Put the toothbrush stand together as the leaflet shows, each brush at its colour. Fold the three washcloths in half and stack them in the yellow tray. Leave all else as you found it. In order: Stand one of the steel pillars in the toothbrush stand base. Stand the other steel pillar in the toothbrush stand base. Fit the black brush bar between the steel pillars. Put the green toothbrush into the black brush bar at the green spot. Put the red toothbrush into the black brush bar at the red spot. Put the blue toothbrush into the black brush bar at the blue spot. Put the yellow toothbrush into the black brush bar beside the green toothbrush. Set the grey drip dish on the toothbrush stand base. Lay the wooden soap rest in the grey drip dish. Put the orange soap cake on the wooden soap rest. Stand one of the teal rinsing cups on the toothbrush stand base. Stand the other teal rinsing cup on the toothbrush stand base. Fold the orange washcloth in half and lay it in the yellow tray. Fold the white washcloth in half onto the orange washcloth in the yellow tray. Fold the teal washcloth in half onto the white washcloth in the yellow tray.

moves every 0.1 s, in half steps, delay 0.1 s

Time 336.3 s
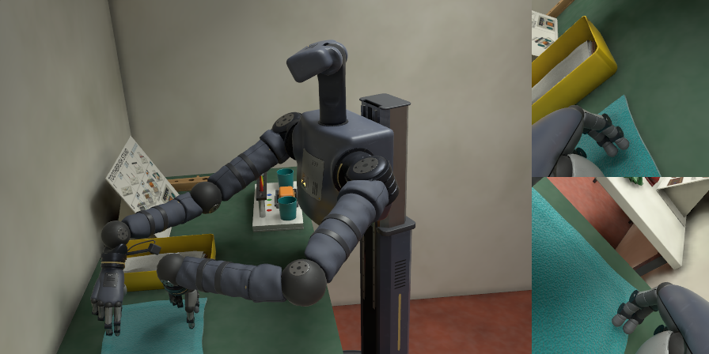C523 R389719550484599500506501400050t515514624i523579625m506579625r490540566l479539559e444673633 L438719553500600497507497400050t515486624i524421626m506420625r490460566l479461560e508664500

R502522501e499504504 L502522501
R500516500e498496503 L500516500
R499510502e498496503 L500512500
R500508500 L500508500
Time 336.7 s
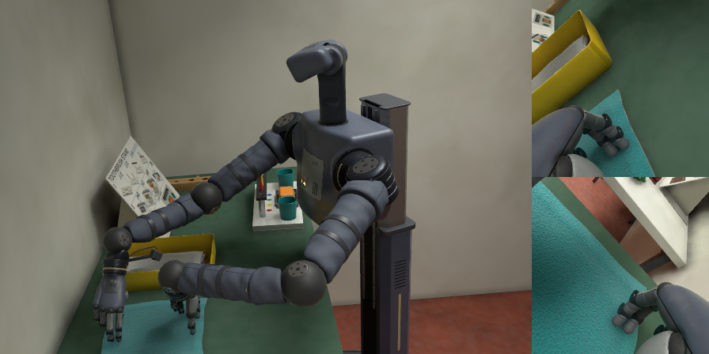C523 R390723550484599500506501400050t515514624i523579625m506579625r490540566l479539559e444673634 L438723553500600497507497400050t515486624i524421626m506420625r490460566l479461560e508665500

R500510500 L500508500
L500508500i500499500
Lm500500501
hold
Ri501501501 Li500498500
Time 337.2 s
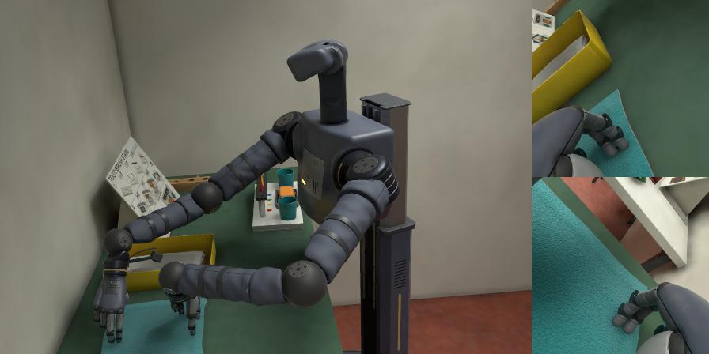C523 R390723550484599499506500400050t515514624i523579625m506579625r490540566l479539559e444673634 L438723554500600498507498400049t515486624i524422625m506421625r490460566l479461560e508665500

R499506502500500500500t500505500i501497501m500496500 Lt500496500i500504500m500504500
R499506502498500499500t500512500i500489500m500488500 L500508497501500498500t500488500i500511500m500511500
R499506502498498499500t500508499i500496499m500497499r500500499 Lt501492499i500504499m500504499r500500499l500500499
Rt501516497i499491498m500494498r500500497l500500498 Lt501484497i499508499m500508498r500500497l501500497
Rt502523494i499487497m500491497l501500497 Lt502479495i499512498m499512497
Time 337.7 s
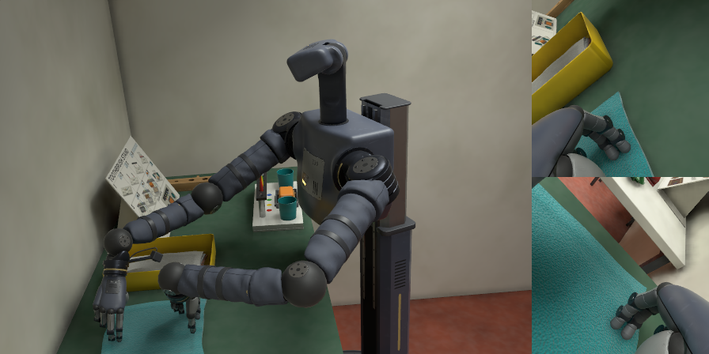C523 R390723550484599498507499400037t515522624i524575625m506572625r490540565l479539559e444674634 L438723554500600499507499400037t515477624i524426625m507425625r490460565l479461559e508666501

Rt502520495r500500497 Li499512498r500500497l501499497
Rt501513496i499490498m500493498r500500497l501501497 Lt501488497i499512498m500508498r500500497l501500497
Rt500506498i499493499m500495499r500500497 Lt500494498i499511498m500506499l500500498
Rt500503500r500500497l500500498 Lt500498500i499508499r500500497l500500498
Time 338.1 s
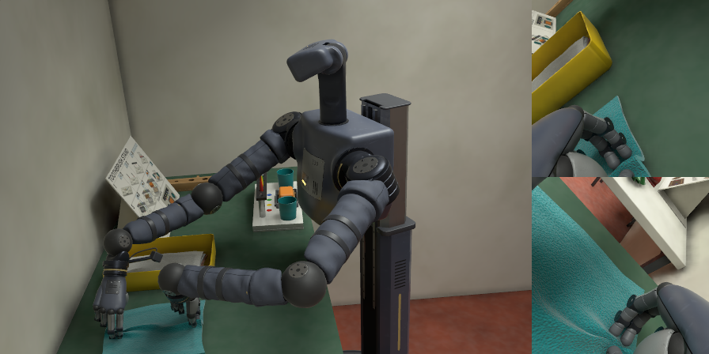C523 R390723550484599498507499400007t517542619i523565623m506563622r490540562l479539556e444674634 L438724554500600499507499400008t517458620i523434624m506437622r490460562l479461556e508666501

Rt500500501i500496500m500499501r500500497l500500498 Lt500502502i500505500m500501501l500500498
Rt499498502l500500498 Lt499504502r500499497l500499498
Rt499495502i500498500m500500501r500501498l500501498 Lt499505502i500503500m500499501l500499498
Rt499500501i500496500m500498501 Lt500500501i500505499m500502500r499499499l500499499
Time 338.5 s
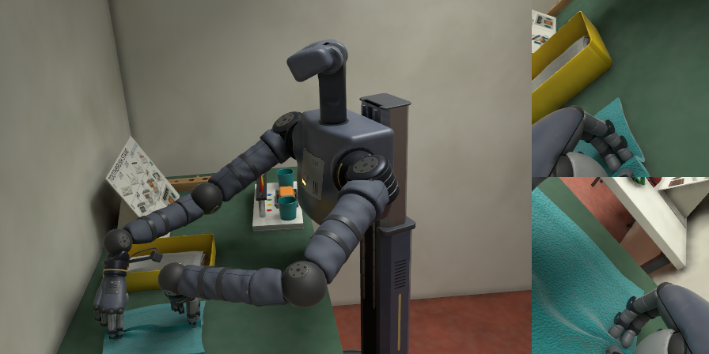C523 R390723550484599498507499400006t517541621i523563624m506562623r491540559l479540553e444674634 L438724554500600499507499400006t516459621i523437625m506439623r491459559l479461553e508666501

Rt500509497i499492498m499495499r499502499l500501499 Lt501491497i499509498m500506499r499499499l500499500
Rt501512496i499491498m499494498l500501499 Lt501488495i499511497m500507498l500499499
Rt501512496i499491498m500494498 Lt501489496m500506498r500499499
Rm500494498r500501499 Lt502490496i499510497m500506498r500499499l500499499
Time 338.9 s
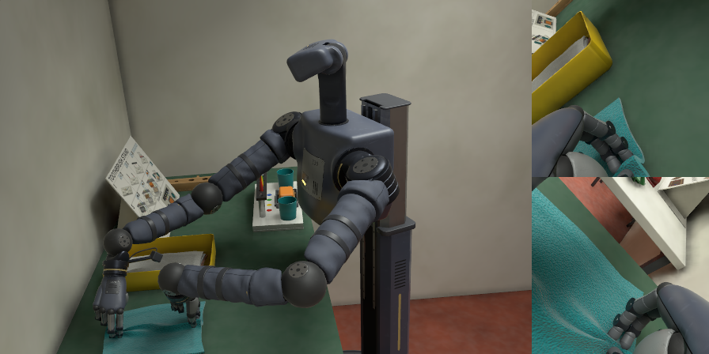C523 R390723550484599498507499400004t516541621i523560624m506560623r490542557l478541552e444674634 L438723554500600499507499400003t515458621i523439625m506442623r490458557l478459552e508666501

Ri499491498m500493498 Lt502490496i498510497
Rt501512495r500501499 L501506496500500500500t502489496m499507498r500499499
Rt501513495i499491497m500492497 Li498510497
Ri499491497 Lt502488496
R499504502 L500504497i499510497m500507497
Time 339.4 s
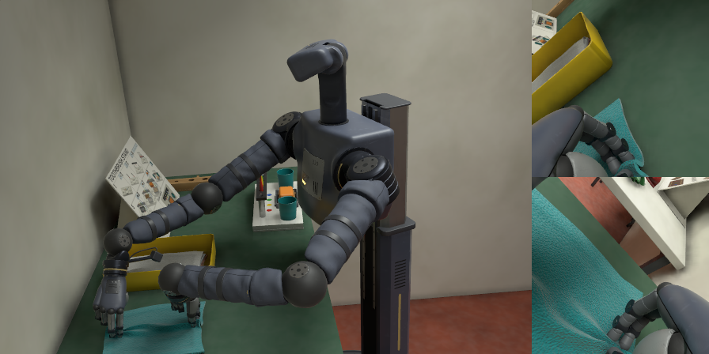C523 R390723550484599498507499400003t516541622i523559625m506559624r490543556l478541551e444674634 L438723554500600499507499400001t515458622i523441625m506443624r490457556l478458551e508666500

R499500502t501514495i499491497 L500498497t502487495m500508497
R499494502 L500494497i499510497
R499490502i499491497m499492497 L500490497t502486495i498510497
R500486500i499490497 L501486498m499508496
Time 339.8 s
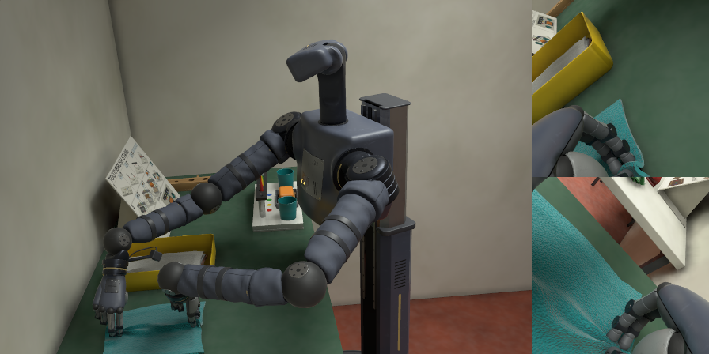C523 R390722550484599498507499400003t516541622i523559625m507559624r490543556l478541551e444674635 L438723554500600499507499400000t515458622i524443625m506443624r490457556l478458551e508665500

R500484500t501515494m499491497 L500484500t502485494i498510496
R500484500 L500484500i498511496m499509496
R500482500 L500482500
R500478500t501516494i498490497m500493497 L502478501
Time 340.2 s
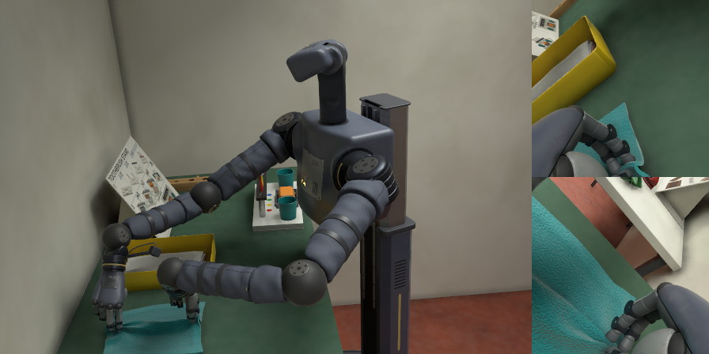C523 R389719550484599498507499400001t517541623i524558625m506556624r490543556l478541551e443673635 L438719553500600499507499400000t515458622i523443625m506443625r490457556l478458551e508664500

R502476501 L502476501
R502476501 L500476500
R500476500502502501500t501517493i498489496m500492497 L500476500
R500476500 L500476500503500500500
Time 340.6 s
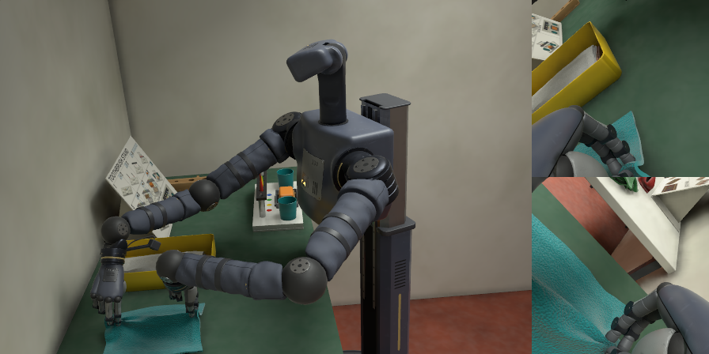C523 R390714550484599498507499400000t517541623i523558625m506555624r490543556l478541551e442672636 L438714553500600499507499400000t515458622i523443625m506443625r490457556l478458551e508662499

R500478500 L500478500
R500482500i498489496 L500482500
R500490500
hold
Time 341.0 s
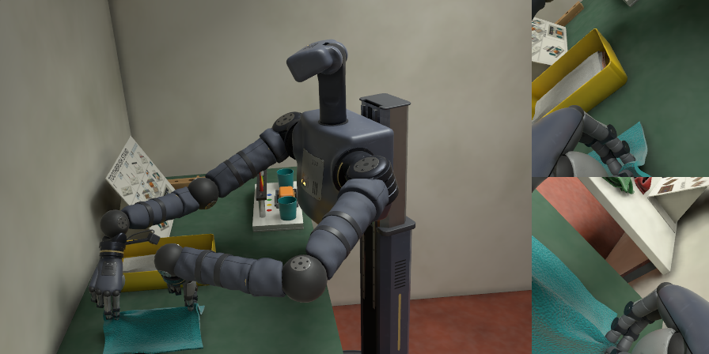C523 R390710550484599499506500400000t517541623i523557625m507555624r490543556l478541551e441670636 L438710553500600500507500400000t515458622i523443625m506443625r490457556l478458551e508660498

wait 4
R500500503
hold
hold
hold
